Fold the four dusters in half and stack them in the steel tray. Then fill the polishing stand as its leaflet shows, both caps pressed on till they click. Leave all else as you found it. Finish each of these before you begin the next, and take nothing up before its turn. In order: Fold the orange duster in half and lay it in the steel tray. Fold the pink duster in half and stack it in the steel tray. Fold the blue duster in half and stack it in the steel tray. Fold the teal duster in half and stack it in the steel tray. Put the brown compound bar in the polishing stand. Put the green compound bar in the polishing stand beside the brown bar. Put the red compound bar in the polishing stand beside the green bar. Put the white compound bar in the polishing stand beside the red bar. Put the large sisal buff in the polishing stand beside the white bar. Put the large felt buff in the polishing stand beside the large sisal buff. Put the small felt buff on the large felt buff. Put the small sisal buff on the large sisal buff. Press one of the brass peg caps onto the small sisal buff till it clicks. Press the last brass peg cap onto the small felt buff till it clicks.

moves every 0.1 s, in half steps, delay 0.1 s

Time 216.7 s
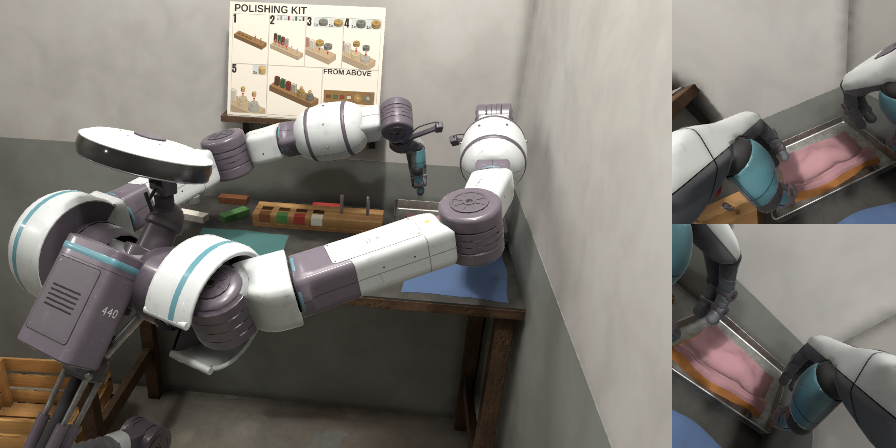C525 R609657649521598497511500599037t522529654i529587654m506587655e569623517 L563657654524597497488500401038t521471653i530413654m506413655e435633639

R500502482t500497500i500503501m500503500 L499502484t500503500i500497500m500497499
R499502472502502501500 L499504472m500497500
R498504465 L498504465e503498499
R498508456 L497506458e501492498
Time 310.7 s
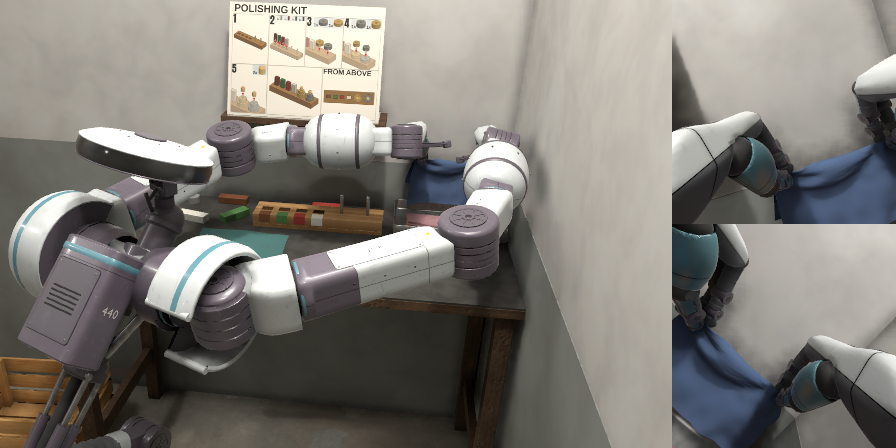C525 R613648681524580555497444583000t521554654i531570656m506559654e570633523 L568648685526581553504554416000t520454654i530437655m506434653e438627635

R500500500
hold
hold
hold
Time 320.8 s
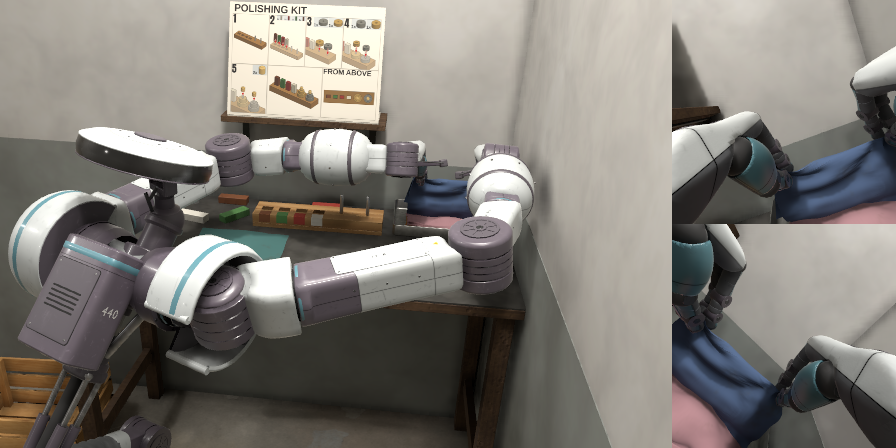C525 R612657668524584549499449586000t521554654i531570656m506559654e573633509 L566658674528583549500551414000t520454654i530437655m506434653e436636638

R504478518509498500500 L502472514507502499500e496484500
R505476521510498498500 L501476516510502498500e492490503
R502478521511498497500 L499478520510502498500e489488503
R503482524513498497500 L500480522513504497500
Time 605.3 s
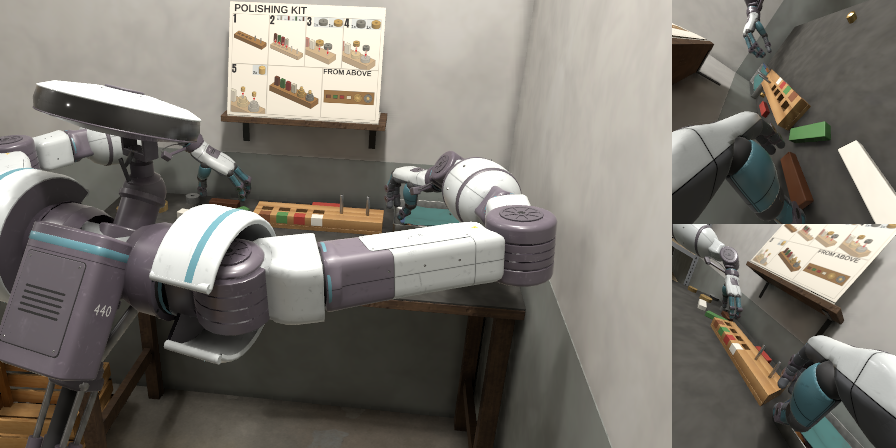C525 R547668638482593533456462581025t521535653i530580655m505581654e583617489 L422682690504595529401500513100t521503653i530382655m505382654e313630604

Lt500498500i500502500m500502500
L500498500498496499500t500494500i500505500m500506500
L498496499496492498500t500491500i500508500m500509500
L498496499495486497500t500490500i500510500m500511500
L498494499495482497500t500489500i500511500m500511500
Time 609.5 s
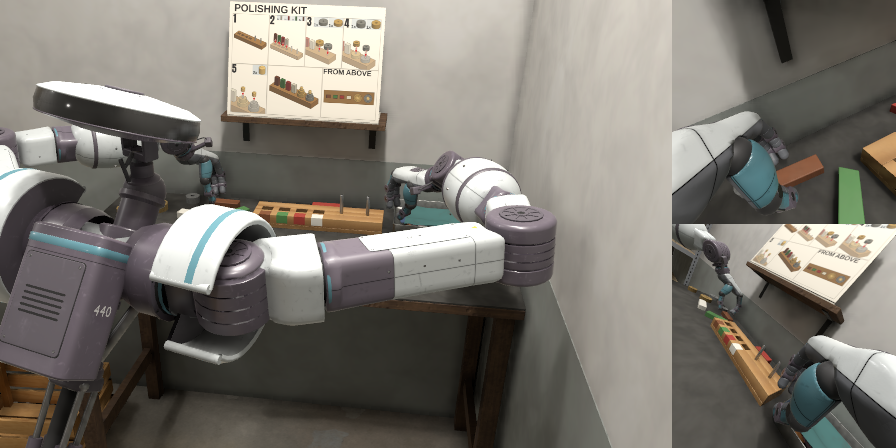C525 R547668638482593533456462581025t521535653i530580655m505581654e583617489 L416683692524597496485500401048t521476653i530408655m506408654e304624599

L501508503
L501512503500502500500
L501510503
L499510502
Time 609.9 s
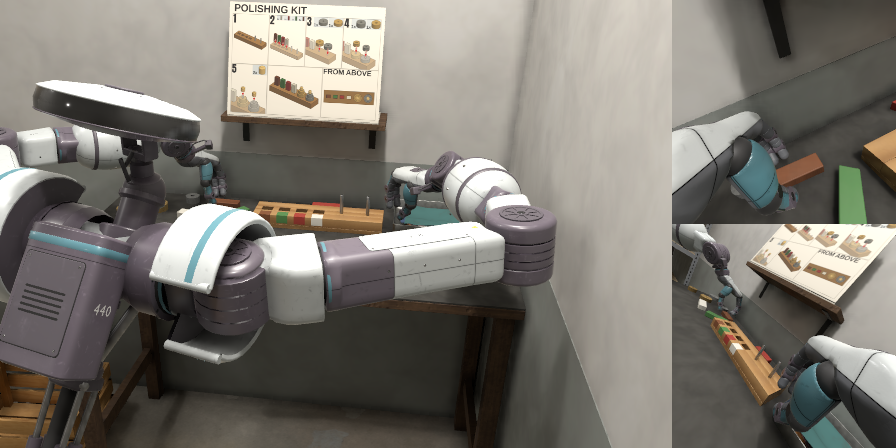C525 R547668638482593533456462581025t521535653i530580655m505581654e583617489 L416685692524597496484500401048t521476653i530408655m506408654e305623600

L499512502
L499512502
L501510503
L501508503
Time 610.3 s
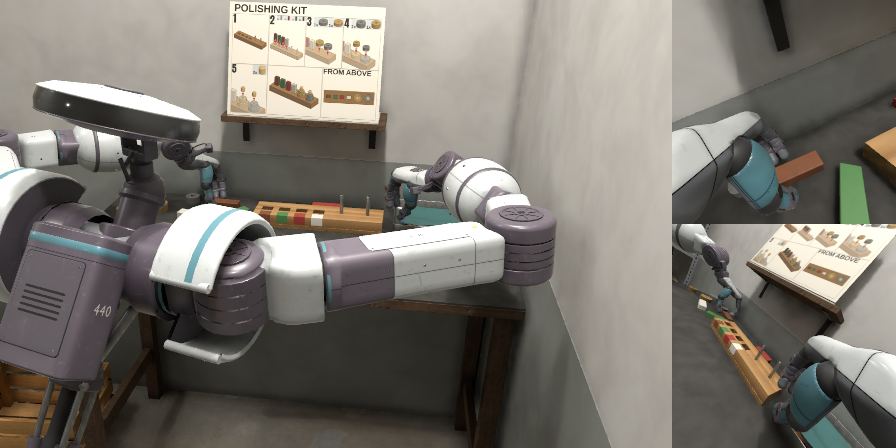C525 R547668638482593533456462581025t521535653i530580655m505581654e583617489 L416687692524597496484500401048t521476653i530408655m506408654e305625600

hold
hold
hold
Lt500496500i500503500m500503500
Lt500493500i500507500m500506500
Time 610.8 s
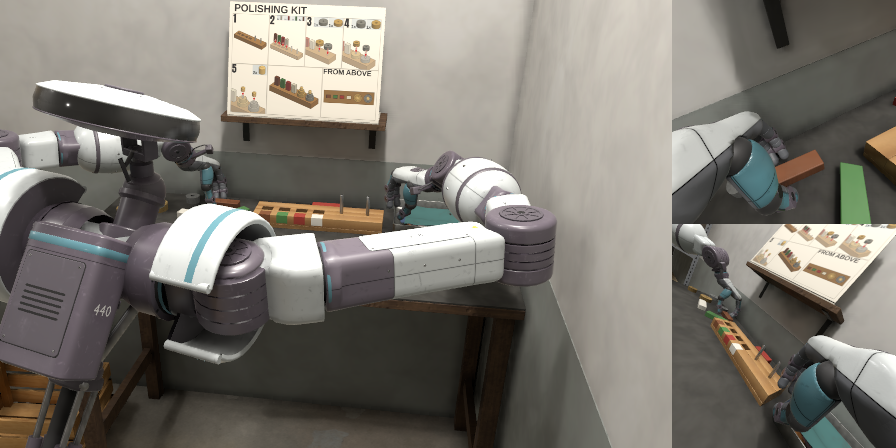C525 R547668638482593533456462581025t521535653i530580655m505581654e583617489 L416688693524597496484500401048t521476653i530408655m506408654e305625600

Lt500490500i500510500m500509500
Lt500489500i500511500m500511500
Lt500489500i500511500m500511500
Lt500497500i500501500m500499500
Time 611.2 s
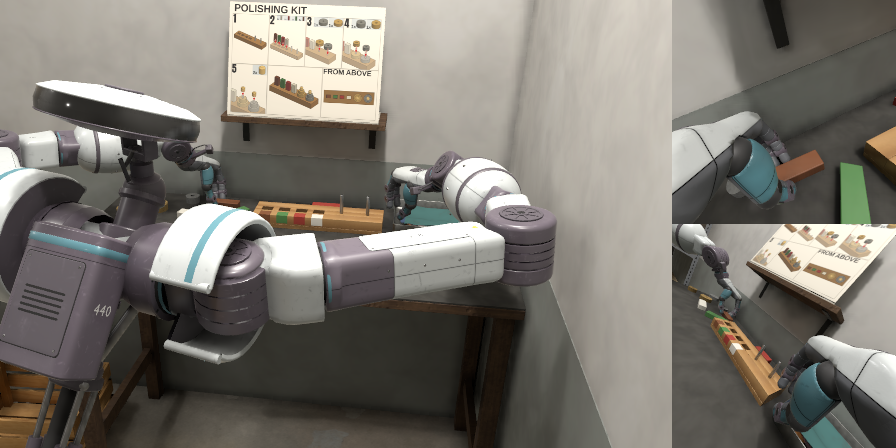C525 R547668638482593533456462581025t521535653i530580655m505581654e583617489 L416688693524597496484500401027t521466653i530419655m506418654e305625600

Lt501495498i500503498m500499499
Lt501487496i500507497m500501498
Lt502483495i499512497m500505498
Lt501485495i499511497
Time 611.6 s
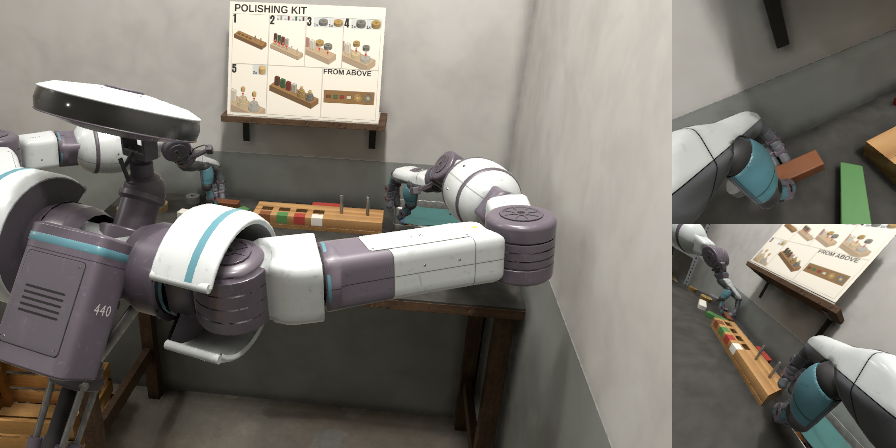C525 R547668638482593533456462581025t521535653i530580655m505581654e583617489 L416688693524597496484500401026t521464653i530419654m506418654e305625600

Lt502483495i499513496m500507498
hold
hold
hold
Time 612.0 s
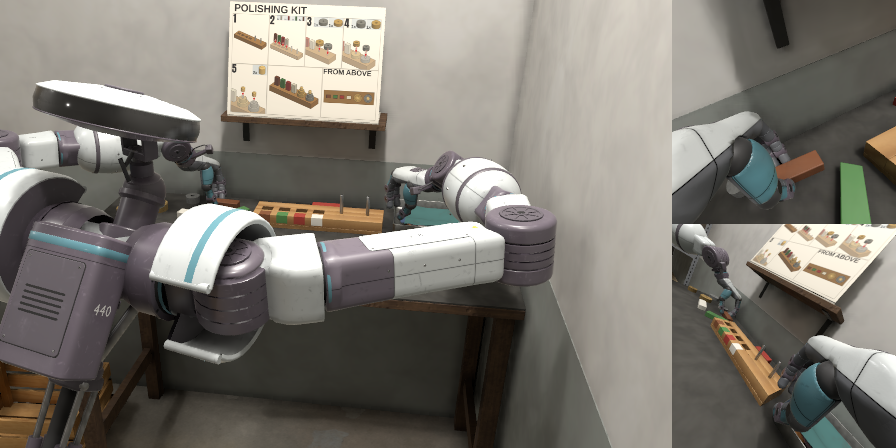C525 R547668638482593533456462581025t521535653i530580655m505581654e583617489 L416688693524597496484500401025t521464653i529420654m506419654e305625600

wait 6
L501492498502502501500
L502484496503502504500
L502472492502502505500
L503466490501504507500
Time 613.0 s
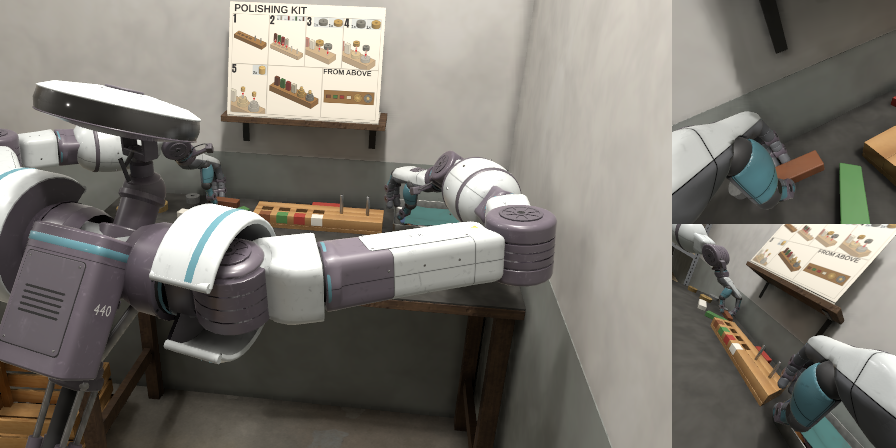C525 R547668638482593533456462581025t521535653i530580655m505581654e583617489 L416686692522597497483501402025t521464653i529420654m506419654e305624600

L505464489502506510500e504476502
L508466488503508513500
L509468487506514514500
L509472487508518515500
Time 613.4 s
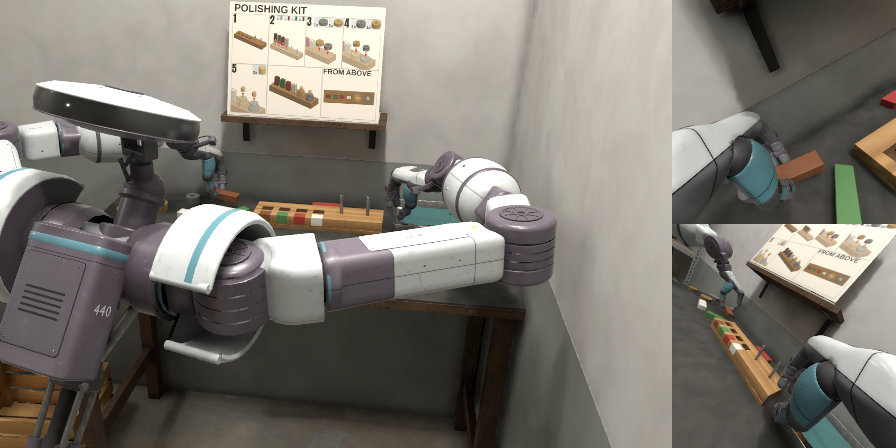C525 R547668638482593533456462581025t521535653i530580655m505581654e583617489 L417678690514599498477501403025t521464653i529420654m506419654e306620600

L512476486509518518500
L516478486509518518500
L519478485509520518500
L519480485509520518500
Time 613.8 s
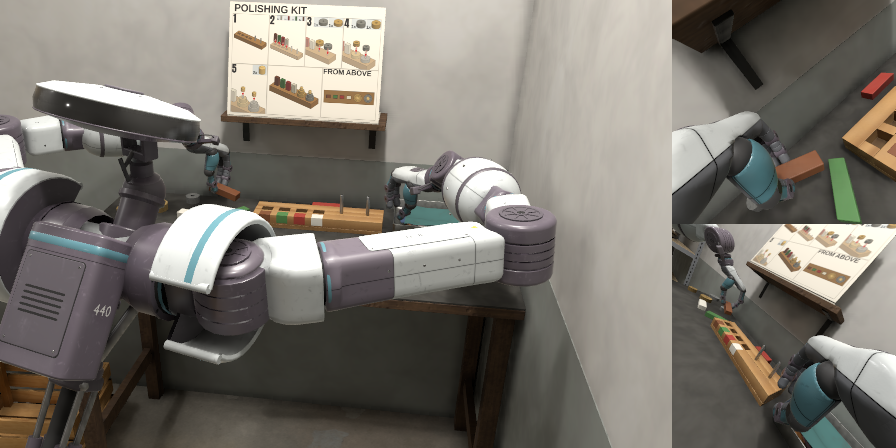C525 R547668638482593533456462581025t521535653i530580655m505581654e583617489 L419673687502600504464504407025t521464653i529420654m506419654e308617601

L519480485509518518500e516480508
L519482485510518516500e515478506
L520484483510518516500
L522482484510518516500
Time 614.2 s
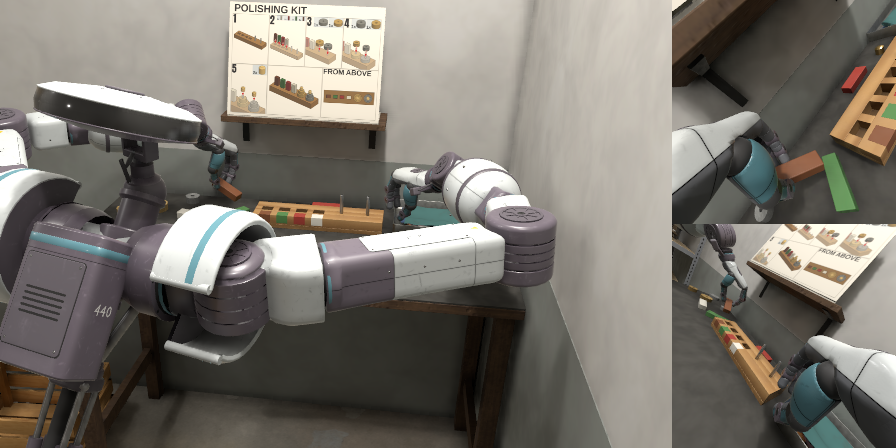C525 R547668638482593533456462581025t521535653i530580655m505581654e583617489 L423669684490599512450506413025t521464653i529420654m506419654e311614603

L520492483507518517500
L523486487509520518500
L523488487509520518500
L521490486509518518500
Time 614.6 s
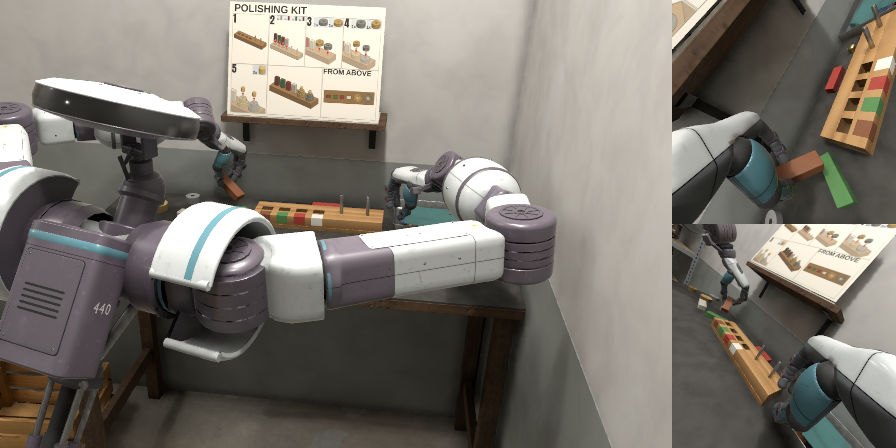C525 R547668638482593533456462581025t521535653i530580655m505581654e583617489 L427667681479595521438504422025t521464653i529420654m506419654e315610604

L521490486509518518500
L521492486510518516500e515482506
L520494488511518513500
L518494487515518510500
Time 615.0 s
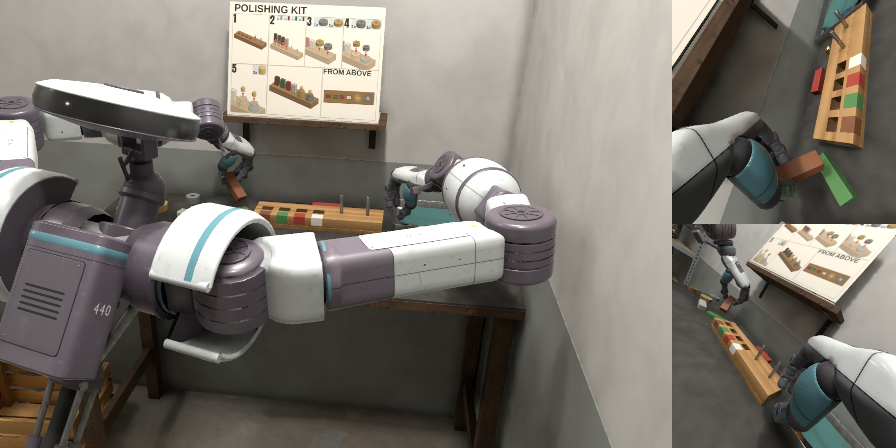C525 R547668638482593533456462581025t521535653i530580655m505581654e583617489 L431665679471590532427501431025t521464653i529420654m506419654e319607606

L516492486518518509500t501483496
L516496486518518509500
L517496489518518509500
L517498489519518507500
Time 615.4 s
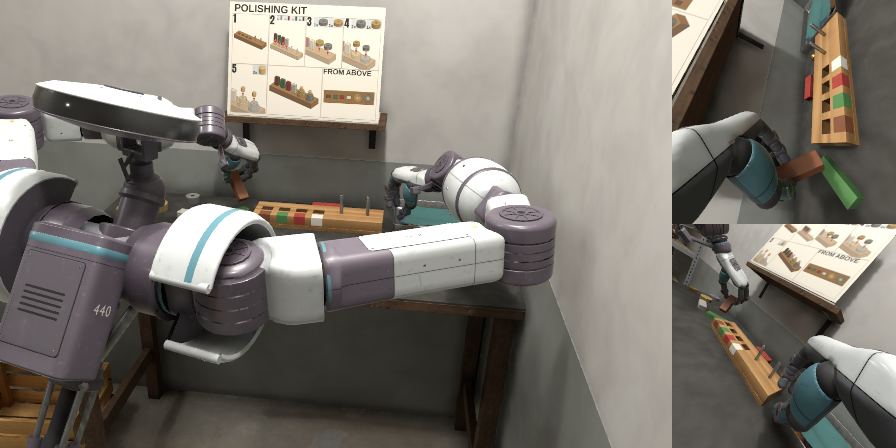C525 R547668638482593533456462581025t521535653i530580655m505581654e583617489 L435663677470583547419504442025t521465653i529420654m506419654e319607606

L517498489519520507500
L518498487516520508500
L517496489516518508500e498498499
L520498488518518509500e498496499
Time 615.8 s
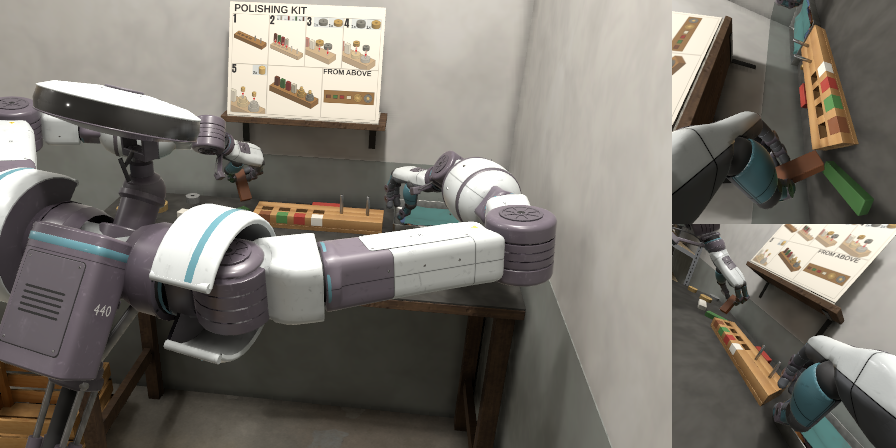C525 R547668638482593533456462581025t521535653i530580655m505581654e583617489 L439662675474574562411506455025t521465653i529420654m506419654e318608606

L519498489519518507500
L519498489519518507500
L516500490518518509500
L517500489518518509500
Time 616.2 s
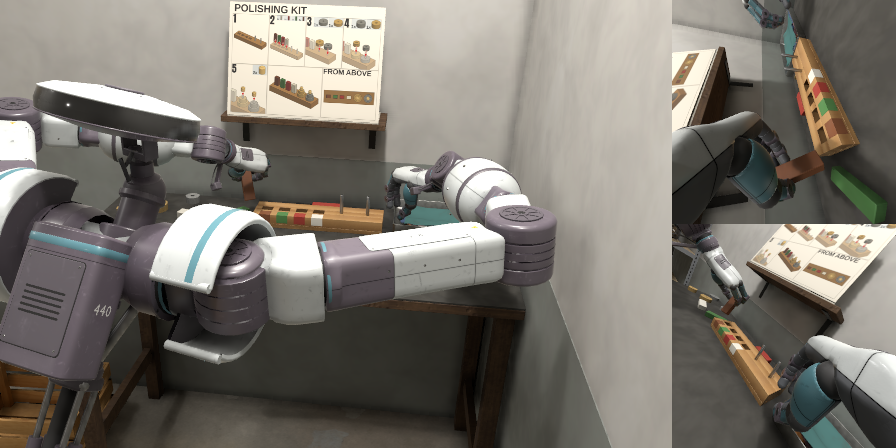C525 R547668638482593533456462581025t521535653i530580655m505581654e583617489 L443661673479563575405506468025t521465653i529420654m506419654e318608606

L520500488518518509500
L519500489518520509500
L519502489519520507500e498504499
L516504490519518507500
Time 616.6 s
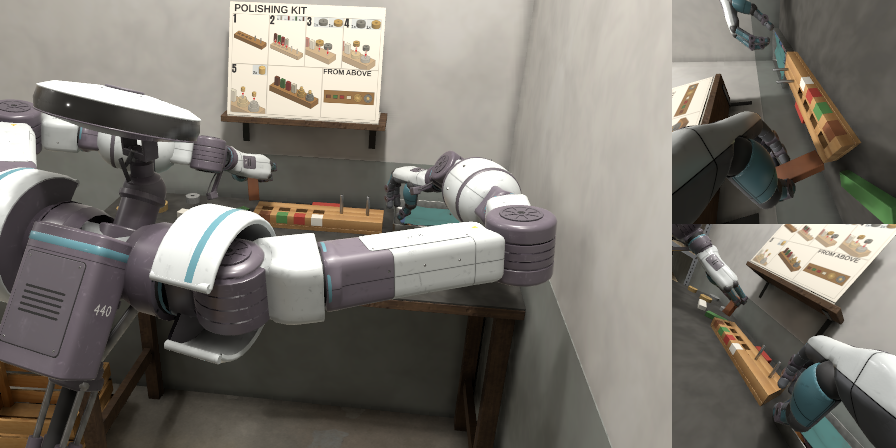C525 R547668638482593533456462581025t521535653i530580655m505581654e583617489 L447661671486551585402502483025t521465653i529420654m506419654e318609606

L519504489518518505500
L520506488519518503500
L520512488520520501500
L519514489519520498500
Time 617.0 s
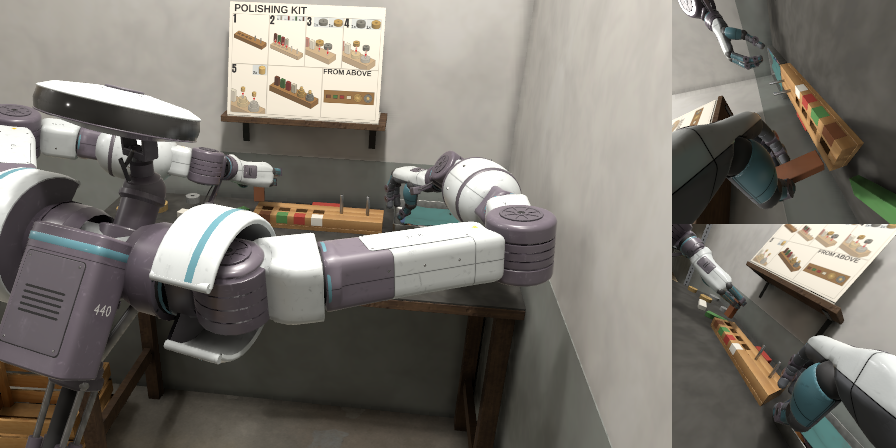C525 R547668638482593533456462581025t521535653i530580655m505581654e583617489 L452661669497538592400501496025t521465653i529420654m506419654e317612606

L515514492517518498500
L514512494516514499500
L512512495513510500500
L509510496509508500500
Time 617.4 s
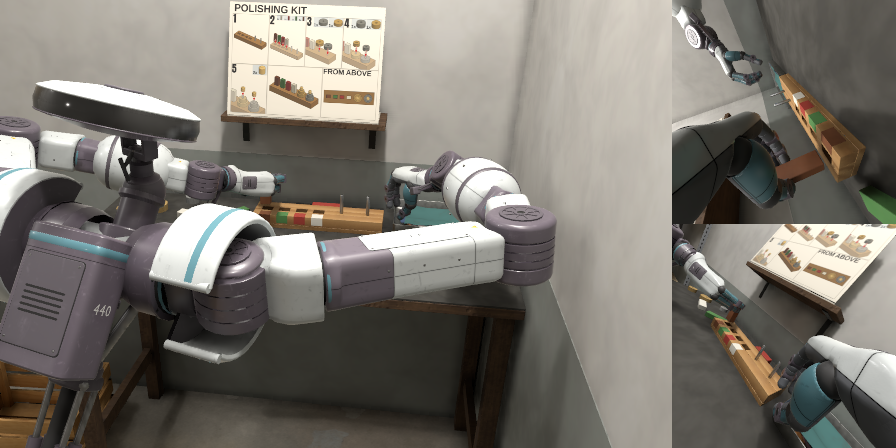C525 R547668638482593533456462581025t521535653i530580655m505581654e583617489 L456664667508526596400501508025t521465653i529420654m506419654e315619605

hold
hold
L500500500500502500500
hold
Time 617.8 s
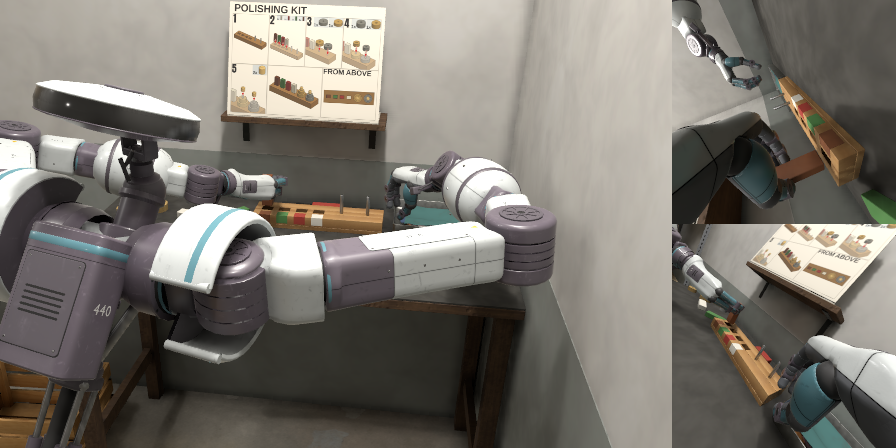C525 R547668638482593533456462581025t521535653i530580655m505581654e583617489 L457665667511524597401501511025t521465653i529420654m506419654e315621605

L500500500
hold
L499502497
L499506497e502498501
L498510499e502500501
L500510500
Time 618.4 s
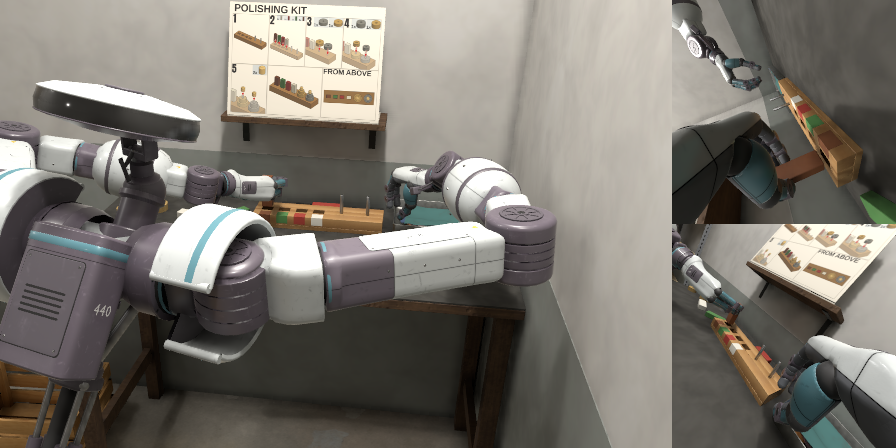C525 R547668638482593533456462581025t521535653i530580655m505581654e583617489 L457665666512524596401501512025t521465653i529420654m506419654e314621605

L500510500
L500508500
L500508500
L500510500
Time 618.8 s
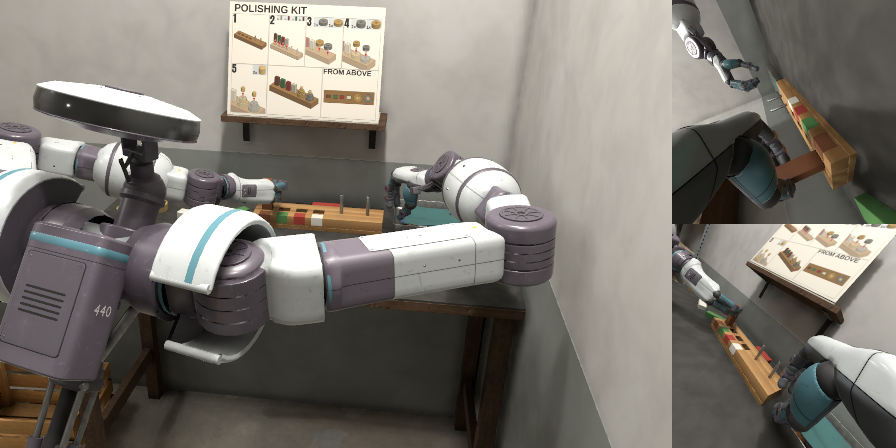C525 R547668638482593533456462581025t521535653i530580655m505581654e583617489 L457668666512524596401501512025t521465653i529420654m506419654e315622605

L500510500
L500510500
L501510498
L501510498
